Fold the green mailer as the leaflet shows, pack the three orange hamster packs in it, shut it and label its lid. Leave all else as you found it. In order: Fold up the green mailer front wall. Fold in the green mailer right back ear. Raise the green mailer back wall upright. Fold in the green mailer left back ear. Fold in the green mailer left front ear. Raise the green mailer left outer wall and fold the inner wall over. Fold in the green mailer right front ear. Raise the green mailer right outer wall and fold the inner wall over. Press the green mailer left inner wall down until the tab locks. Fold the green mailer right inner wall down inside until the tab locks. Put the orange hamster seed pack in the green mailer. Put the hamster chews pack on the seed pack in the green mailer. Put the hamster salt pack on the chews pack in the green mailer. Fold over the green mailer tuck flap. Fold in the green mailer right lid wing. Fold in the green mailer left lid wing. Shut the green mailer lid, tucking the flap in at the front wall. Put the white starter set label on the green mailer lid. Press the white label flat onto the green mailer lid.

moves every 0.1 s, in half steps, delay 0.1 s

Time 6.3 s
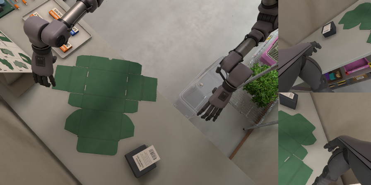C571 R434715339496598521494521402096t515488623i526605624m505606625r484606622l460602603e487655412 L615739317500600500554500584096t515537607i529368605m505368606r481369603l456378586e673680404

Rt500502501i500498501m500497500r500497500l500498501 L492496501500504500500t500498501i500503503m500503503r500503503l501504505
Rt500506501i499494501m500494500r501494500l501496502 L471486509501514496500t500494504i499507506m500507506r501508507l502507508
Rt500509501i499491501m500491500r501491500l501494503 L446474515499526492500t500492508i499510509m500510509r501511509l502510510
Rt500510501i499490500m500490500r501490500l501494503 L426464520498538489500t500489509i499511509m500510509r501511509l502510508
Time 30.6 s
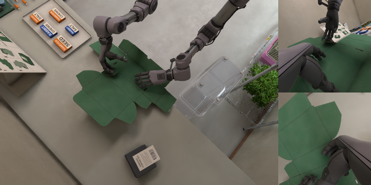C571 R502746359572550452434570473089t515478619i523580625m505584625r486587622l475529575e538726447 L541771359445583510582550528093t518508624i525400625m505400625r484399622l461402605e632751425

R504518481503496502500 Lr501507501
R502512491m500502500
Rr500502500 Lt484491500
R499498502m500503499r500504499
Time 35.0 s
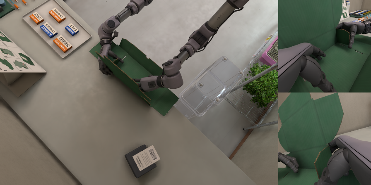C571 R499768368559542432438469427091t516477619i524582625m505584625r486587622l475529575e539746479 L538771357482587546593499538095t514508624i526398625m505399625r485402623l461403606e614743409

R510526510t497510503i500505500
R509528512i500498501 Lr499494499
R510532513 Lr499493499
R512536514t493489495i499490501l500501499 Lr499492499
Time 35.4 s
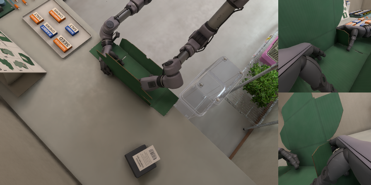C571 R500770369559541430440464429087t520486622i525592624m505584625r486587622l475530575e538746481 L538771357482587546593499538095t515508624i526398625m505399625r485402623l461403606e614743409

R511538516t493493497i499489501 Lr499491499
Rt492494498i499491501 Lr499489498
Rt492494497l500501501 Lr499488498
Rt492492496l500500503 Lr499487498
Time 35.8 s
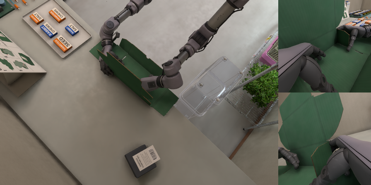C571 R500771369558542430440465428084t521485622i524585625m505584625r486587622l475530573e539746481 L538771357482587546593499537095t515508624i526398625m505399625r485403622l461403606e614743409

R512536517t491487493l500500504 Lr499487498
Rt491492496i500499500m500499500l500500502 Lr499486497
Ri499492500m500496500l500500502 Lr499485497
Rt491495498l500501503 Lr498484497
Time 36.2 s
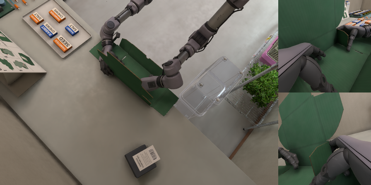C571 R500771369557542430439464429086t522484622i524585625m505584625r486587622l475530573e539746481 L538771357482587546593499537095t515508624i526398625m505399625r485403622l461403606e614743409

Rt491496498l500501504 Lr499485497
Lr499485497
Rl500501505
Lr499489497
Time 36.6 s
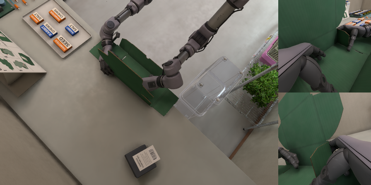C571 R500771369558542430440465428083t522483622i524582625m505580625r486587622l475530574e539746481 L538771357482587546593499538095t515508624i526398625m505399625r484396622l461403606e614743409

Lr499493498
Lr499494498
Lr500496499
Lr500497499
Lr500498500
Lr500499500
Lt500499500i500501500r499495499l500501500
L512502507t500495500i500505500m500504500r500499501l501503501
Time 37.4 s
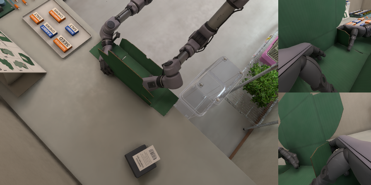C571 R500771369557543430440465429083t522483621i524581625m505580625r486587622l475530574e540746481 L538771357482587547593499538095t515508624i526398625m505399625r484393620l461403606e614743409

L526482499t500494500i499506500m500505500r500504501
L542466477506500495500m500505500r501510501
L561464451506496499500t500495501i500503501m500501500r501511501
L574474433506492502500t500500501i500500501m500501500
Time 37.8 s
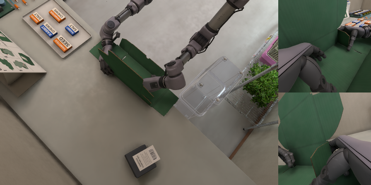C571 R500771369558543430440465428082t522483622i524581625m505580625r486587622l475530575e540747481 L542767354484586549593496538084t515502624i525404625m505403625r484397621l463409608e617743405

L578482428508488506500t500501500i500499500
L578486426511484508500
L578492426513480510500
L560496430515474514500
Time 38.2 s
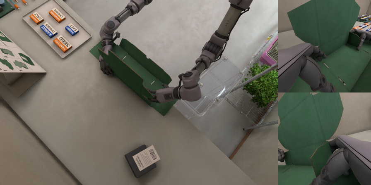C571 R500771369557543430440465428082t522483621i524581625m505580625r486587622l475530575e540746481 L557762338476582552589498545083t515502625i525404626m505404625r485403622l463409608e634740391

L535502439518466519500i500501500
L500510453523462522500
L468518466525462521500
L450520493518472516500
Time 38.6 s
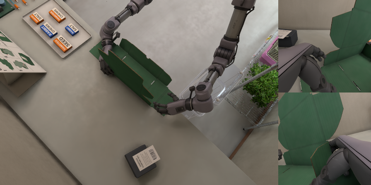C571 R500771369558543430440465428082t522483622i524581625m505580625r486587622l475530575e539746481 L563761324454570554576501564083t515502624i525405626m505404625r485404622l463409608e645736384

L451516526508486509500
L473512547503494502500
L506508552
L523510559
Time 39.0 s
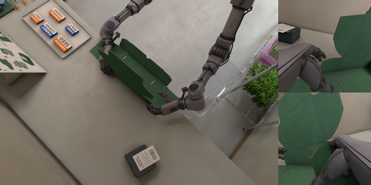C571 R500771369558543430440465428082t522483621i524581625m505580625r486587622l475530575e540746481 L553763325441561553567500574083t515502624i525405626m505404625r485404622l463409608e640739389

L518512570
L496512576502504501500
L472510571505508504500
L455508564506506505500
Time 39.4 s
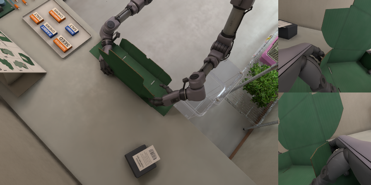C571 R500771369558543430440465428082t522484622i524581625m505580625r486587622l475530575e539746481 L555764338441561553567501574084t515502624i525403625m505404625r485404622l463409608e646745399

L447506561503504502500
L445504557502504501500
L448502546503504502500
L457502538503504502500
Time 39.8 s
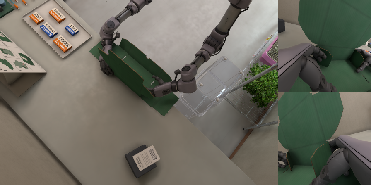C571 R500771369558543430440465428082t522483622i524581626m505580625r486587622l475530575e539746481 L544765350441559556569500572083t515502624i525406626m505404625r485404622l463409608e636748408

L467502531503502502500
L480502520
L492504511502500501500i500499500m500499500
L500504507
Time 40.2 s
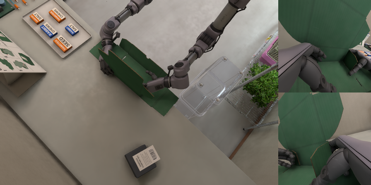C571 R500771369557543430440465428082t522483621i524581626m505580625r486587622l475530575e540746481 L536765356441556558570500571082t515502624i525405626m505405625r485404622l463409608e628748413

hold
L523502492500502497500
L555500469496502495500m500498499
L582498446496500495500
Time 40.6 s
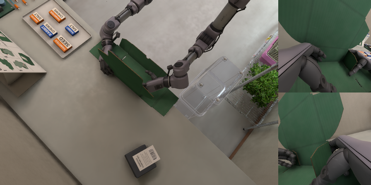C571 R500771369558543430440465428082t522483621i524581625m505580625r486587622l475530575e540746481 L536764356441556558570500571083t515502624i525404626m505405626r485404622l463409608e629748412

L593496435500498497500
L594494430500496500500
L594496428500494500500m500501501
L584496433500494500500
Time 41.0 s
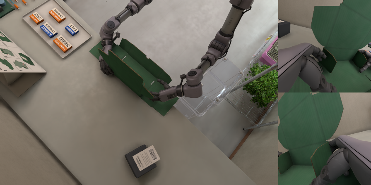C571 R500771369557543430440465428082t522483621i524581626m505580625r486587622l475530575e540746481 L554763341442559556569500572084t515502624i525404626m505403625r485404622l463409608e646745399

L575496443500496500500
L573500482
L580502537501498498500
L586504579
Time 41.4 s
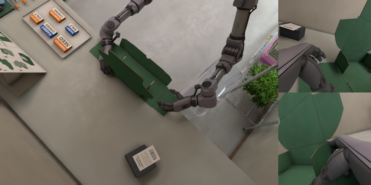C571 R500771369558543430440465428082t522483621i524581626m505580625r486587622l475529575e540746481 L570762329440559554567501574083t515502624i525404626m505404626r485404622l463409608e662738390

L585506593
L579512588491502508500
L572524584478502523500
L557534575470502530500
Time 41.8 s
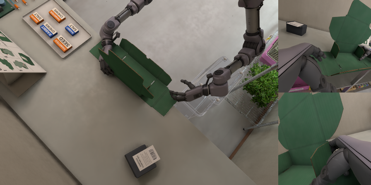C571 R500771369558543431440465428082t522483621i524581626m505580625r486587622l475530575e539746481 L588762346439559552567504574083t515502624i525404626m505404626r485404622l463409608e691728398

L536538559469500529500
L502532551476500522500
L464520555490500510500
L443504540
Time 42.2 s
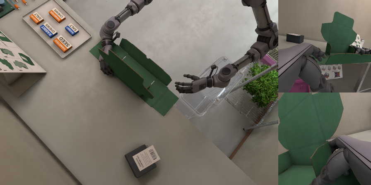C571 R500771369558543430440465428082t522484622i524581626m505580625r486587622l475530575e539746481 L594769358427556539563533570083t515502624i525404626m505404626r485404622l463409608e702721405

L451490499504500498500
L465484474
L469484475504500495500
L479490485m500499499
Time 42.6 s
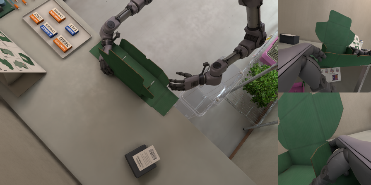C571 R500771369558543431440465428082t522484622i524581626m505580625r486587622l475530575e540746481 L583768359427555540563533570083t515502624i525405626m505405626r485404622l463409608e692734412

hold
hold
L504502505
Li500497499
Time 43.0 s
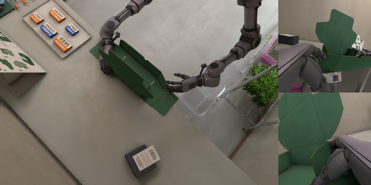C571 R500771369558543431440465428082t522484622i524581626m505580625r486587622l475530575e540746481 L580766357428556540564531570082t515502624i525406626m505404625r485404622l463409608e688736411

L504502505
hold
Li500497499
L507504508
L507504510i500497499
Li500497500
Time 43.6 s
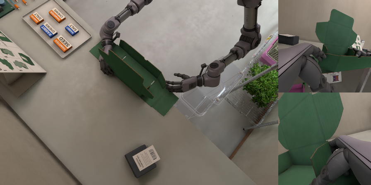C571 R500771369558543431440465428082t522484622i524581626m505580625r486587622l475530575e540746481 L580766357428556540564531571083t515502624i525405625m505404625r485404622l463409608e688736412

hold
hold
hold
L467492498503498500500t500497500i500503500m500504500r500502500l501503501
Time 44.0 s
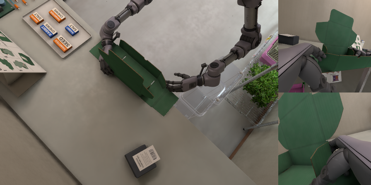C571 R500771369558543431440465428082t522484622i524581626m505580625r486587622l475530575e539746481 L580766357428556540563531571084t515502624i525404625m505404625r485404622l463409608e688736412

L429482492504498498500t500493500i499507500m500507500r500505500l501507501
L412482504505500496500t500491500i499509500m500510501r501508500l502509501
L425490521504500495500t500490500i499509500m500510501r501510500l502508499
L439496532504498495500t500489500i499509500m500511500r501511500l501504498
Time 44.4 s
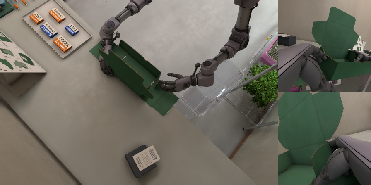C571 R500771369557543430440465428082t522483621i524581626m505580625r486587622l475530575e540746481 L568763356428556541563529572070t515496624i524412625m505411625r485409622l465419611e673745415

L453498537t500489500i499510500m500511500r501511500l500502498
L467502538502500497500t500489500i499511500m500511500r501510500l501503499
L477504535504502495500t500495500i499511500m500511500r501510500l501507500
L486504529t501504500i500498500m500511500r501511500l502510500
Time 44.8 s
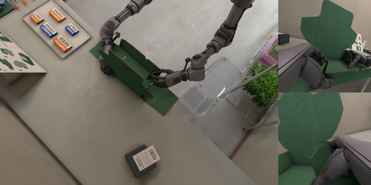C571 R500771369557543430440465428082t522483622i524581626m505580625r486587622l475530575e540746481 L556763363429557542564526573044t514484624i523425625m505425625r487423622l466424609e657751424

L491506526504500498500m500511500r501511500l502510500
L495506524505500496500m500505500r501511499l502510500
L497506520505500496500t500494499i500505499m500500499r500503499l500502500
L500504517502500497500t500489499i499508499m500499499
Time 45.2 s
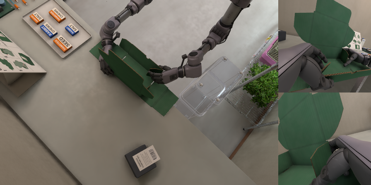C571 R500771369558543431440465428082t522483621i524581626m505580625r486587622l475530575e540746481 L553763367431557544564522573042t515487624i523423625m505437626r488436622l468436609e651752430

L501504516502500497500r500498500
L503504512t501492499i500505500m500503499r500501500l500501500
L504504511t501493500i500504500m500505499r500502500
L504504511t501493500i500505500m500506499r500503500l501503500
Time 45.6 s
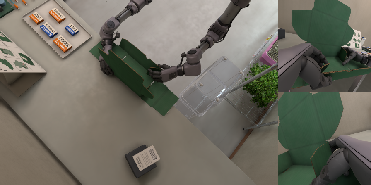C571 R500771369558543431440465428082t522483621i524581626m505580625r486587622l475530575e539746481 L552763369432558544565520574030t515479624i522431625m505436625r488437621l468436609e649752432

L506502509t501492499i500505499m500507498r500503500
Lt501491498i500506499m500507498r500504500l501504500
Lt501491498i500505499m500506498
Lt501492498i500504499m500505499r500503500l501503500
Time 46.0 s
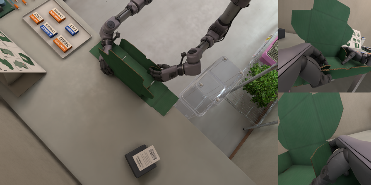C571 R500771369558543431440465428082t522483621i524581626m505580625r486587622l475530575e540746481 L553764370432558545565520574018t515473623i522438624m505442624r488440621l469439609e649752433

L505502506501500498500t501493499i500503500m500504500l500502500
Lt501494499m500504499r500502500l500502500
L505502504t501496500m500504500r500503500l501503500
Li500501500m500503499
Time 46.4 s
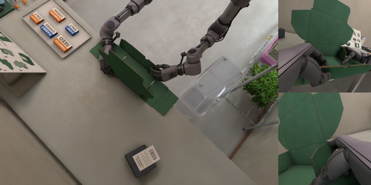C571 R500771369558543430440465428082t522483621i524581626m505580625r486587622l475530575e540746481 L553764370432558545565520574009t515468623i521442624m505445624r488443621l470442609e649752433

Lt500499500i500499500m500501500r500499500l500499500
L503502502t500500499m500499499
L506502499499500502500t500501499i500498500m500499499r500497500l499497500
L509502494498500503500m500498500r500497500
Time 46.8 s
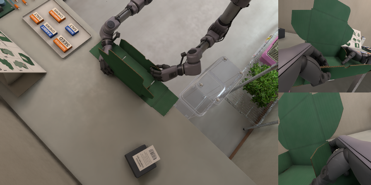C571 R500771369558543430440465428082t522483622i524581626m505580625r486587622l475530575e540746481 L552763370432558545565519574011t515469623i521442624m505445624r488444621l470443610e649752432

L512502491t500500499i500498500l499498500
L514500488498500503500t500501500i500497500m500497500r500496500l499496500
L520500480496500502500t500506501i501492501m500490500r499491500l499494500
L527500473496500502500t500511501i501487501m500483500r499485500l498488500
